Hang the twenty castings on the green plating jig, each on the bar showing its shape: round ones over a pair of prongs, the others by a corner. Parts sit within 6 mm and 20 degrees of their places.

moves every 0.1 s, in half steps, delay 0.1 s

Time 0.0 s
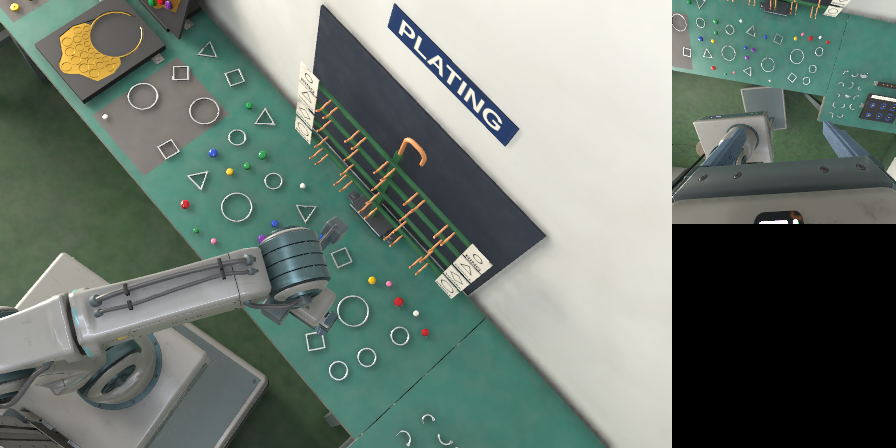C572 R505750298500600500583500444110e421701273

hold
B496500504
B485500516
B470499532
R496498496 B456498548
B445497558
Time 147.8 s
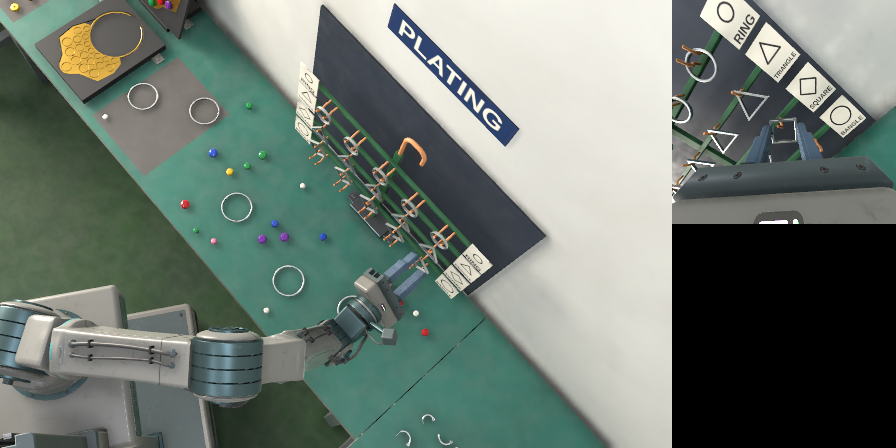C572 R572828335575500566547570447036e485755278

R504516504
R501514501
hold
hold
hold
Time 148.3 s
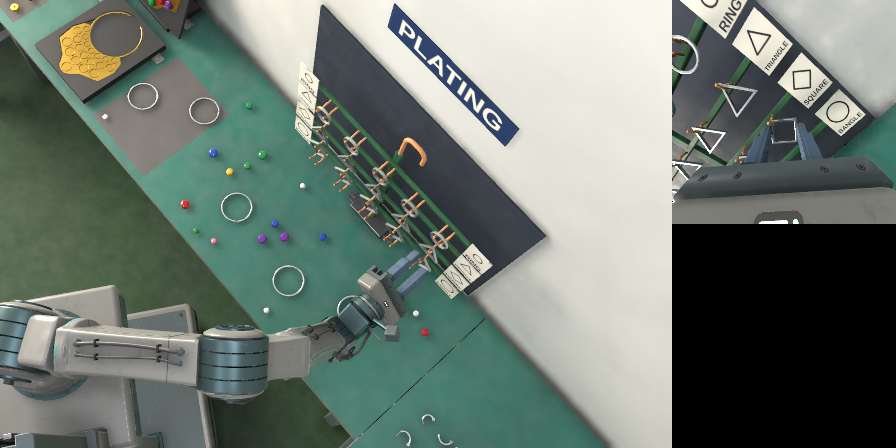C572 R573832336575500566547570447036e486758279

R499500499500500500511
hold
hold
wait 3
R489500489
R477500478499500501500
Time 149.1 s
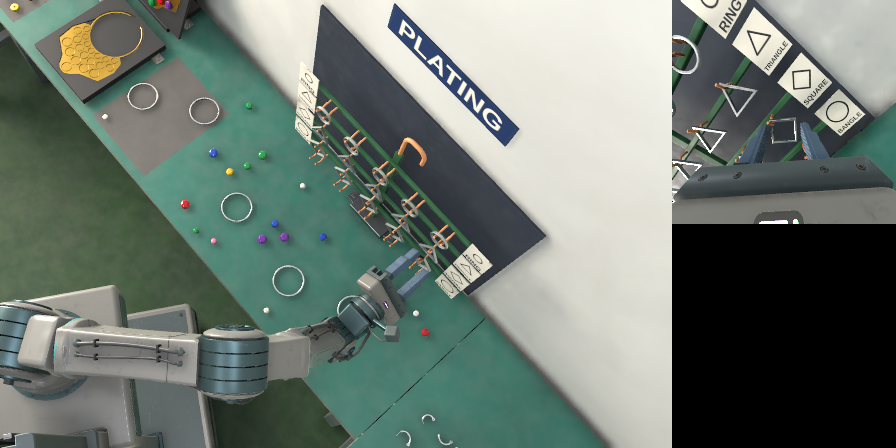C572 R573832336575500566547570447047e486758278

R471510466490504504500
R473522465482508507534
R476536459475510512500
R478542456470510516500
R485548458469512517500
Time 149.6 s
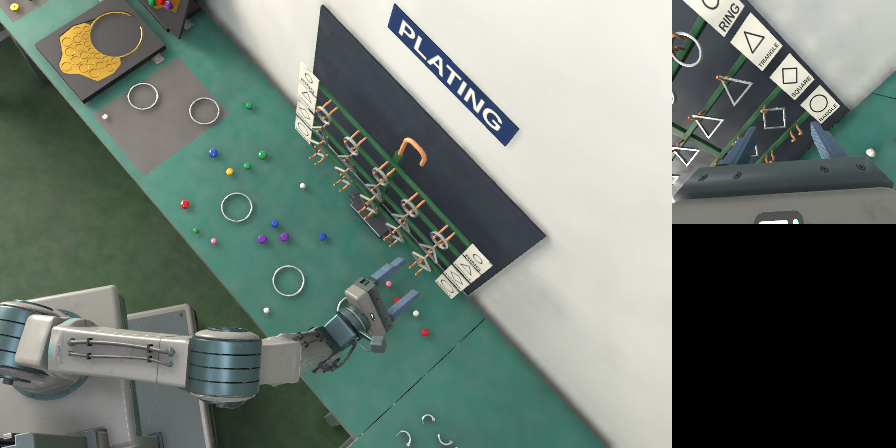C572 R566837327578514561539565435081e482750278

R490550462466512517500
R495550468466512520500
R498548473468512521500
R503544480468512521500
R504538484466512523500
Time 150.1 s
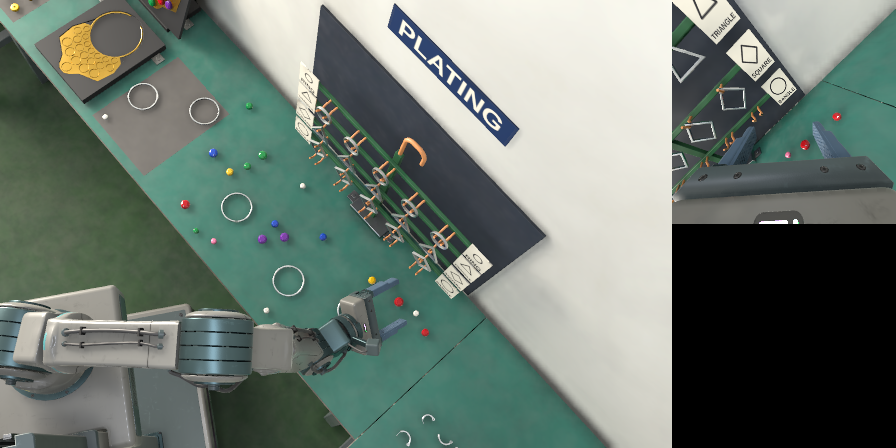C572 R564850318579543545521549415081e480745286

R503532489469510526500
R500526492471508527500
R497522494472508529500
R492516500472506529500
R484514502475504531500
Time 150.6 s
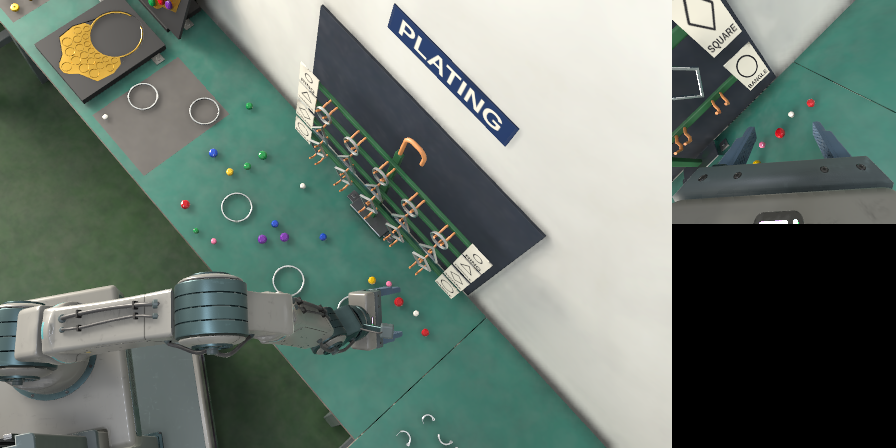C572 R564857316568570524505527404081e478742298

R480510500476502533500
R472508500478500534500
R465506505479500536500
R460504503483498537500
R458502503486498537500
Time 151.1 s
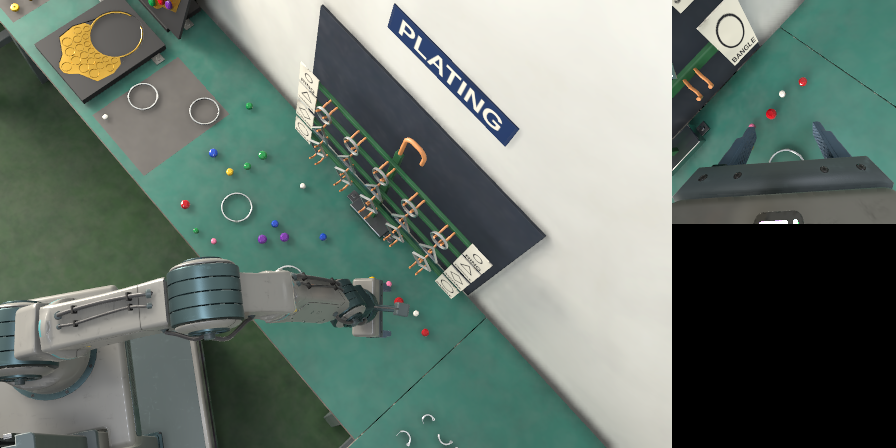C572 R557859316543590507499508400081e477740297

R455502503489496537500
R453500505490494538500
R456502505493494535500
R462502502496496533500
R472506503499496527500
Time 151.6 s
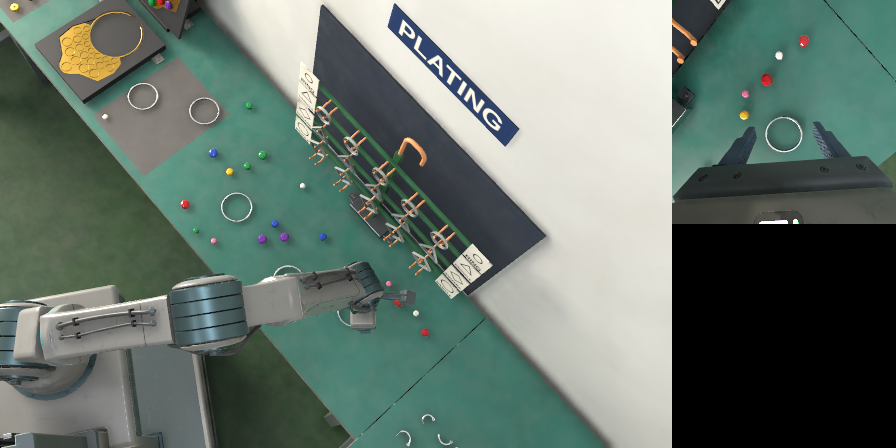C572 R546859318512599500502500400081e479743293

R482510502500496520500
R492510500499498510500
R496508501
hold
R500502500
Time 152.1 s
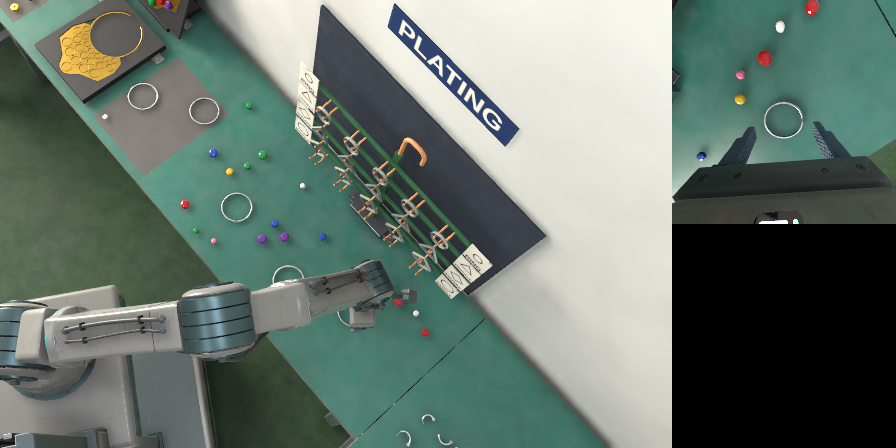C572 R543861318500600500503500400081e481746292

hold
hold
R500514500
R500528500
R500538500
R503536500
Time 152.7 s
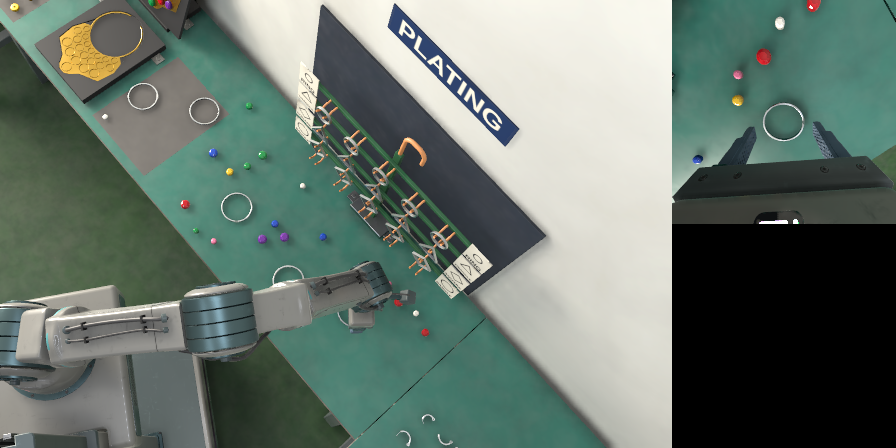C572 R543865318500600500503500400081e483749293

R501526499
R500514500
hold
R500500500
R500500500501500501475
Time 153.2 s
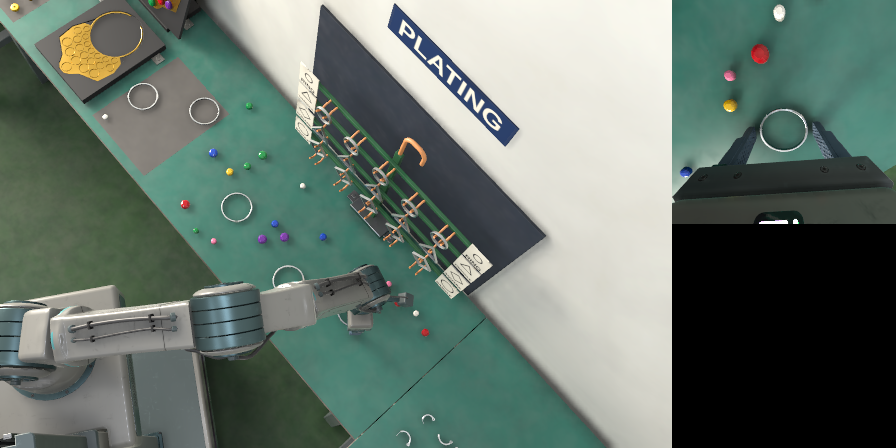C572 R543870318500600500503500400081e484752293

hold
hold
hold
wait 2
R500486500
R500472500500500497500
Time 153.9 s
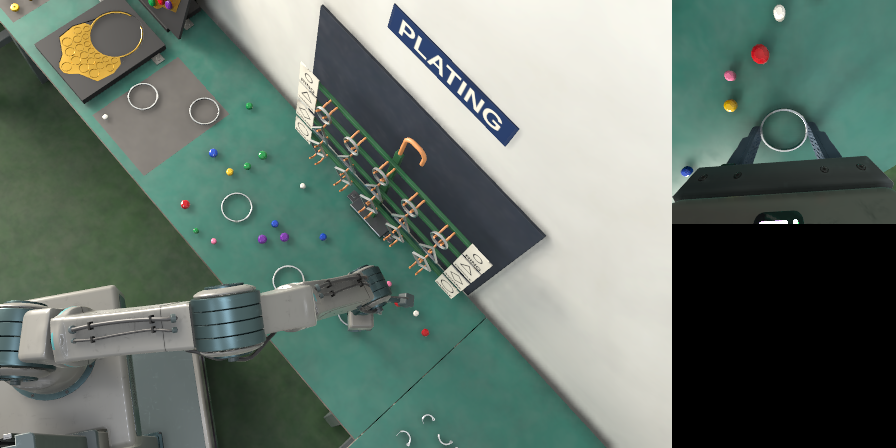C572 R543870318500600500503500400066e484751293

R501466504506502486500
R503470508511506474500
R504472513515508467500
R506474517517508466500
R507476518518506464500
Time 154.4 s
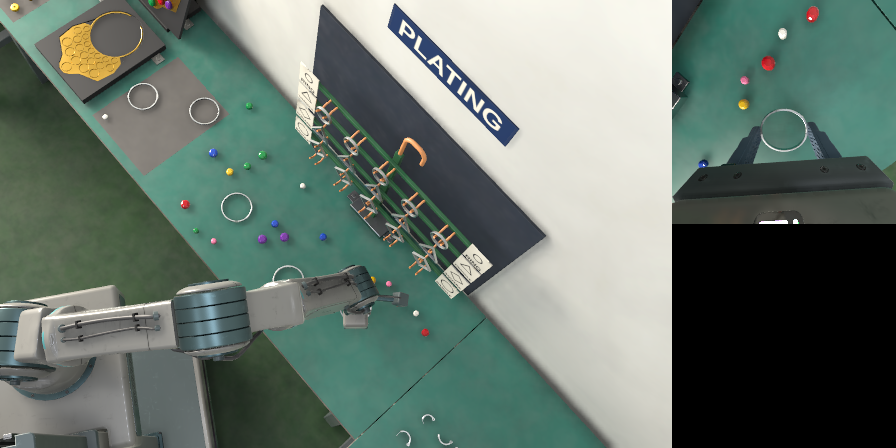C572 R544862320519598508500508400066e477740292

R510478518518506464500
R513480518521506464500
R516482518522504466500
R519486515524504467500
R523486514525502469500
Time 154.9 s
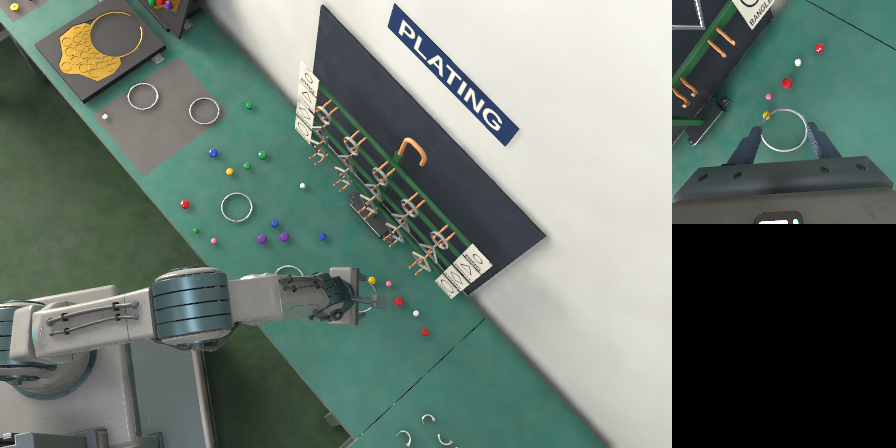C572 R547857325548585523501525403066e473735294

R527486512527500470500
R528486508529500470500e518524464
R530484507531498471500e522532457
R531482505531496471500e524538445
R534480503531494474500e525546435
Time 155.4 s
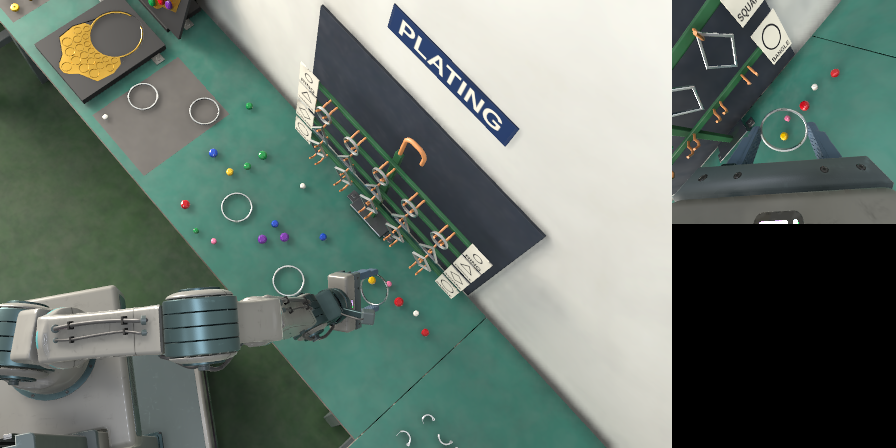C572 R554854327568561541510547412066e478742284

R534482503532492476500e525552432
R533480504532488476500e523556433
R530482504532488479500e522560440
R526486505528488483500
R521490507521490487500
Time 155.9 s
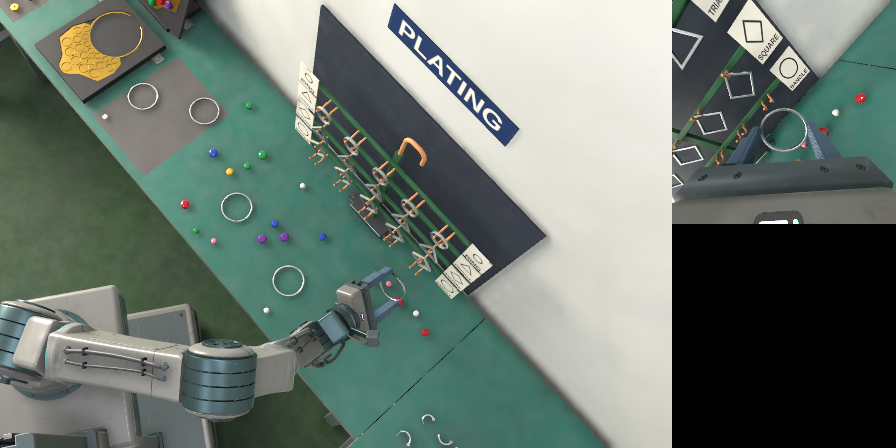C572 R563849328574532560529565430066e483756269

R516494507
R509498506
R501500504500500500500
hold
R500500500
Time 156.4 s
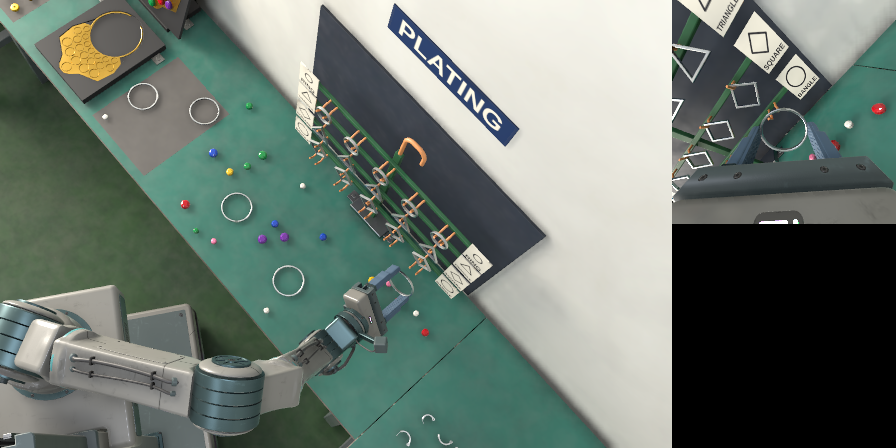C572 R566848329573524564534568436066e485759267

hold
R501500501
R510498510
R517498520
R523502525
R524506524
R520514517
